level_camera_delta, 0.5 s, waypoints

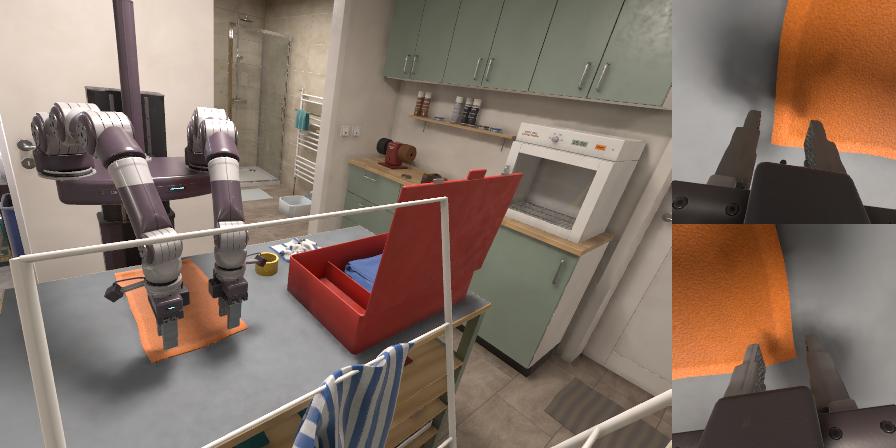R -301 564 603, 0 100 0, 61 0 -79, 39. L -190 567 692, -1 100 1, -62 -1 78, 42. Base. Camera 1462, 5 38 92, 99 -13 0

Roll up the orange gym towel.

R500542500 L500540501500500500500 B500500500
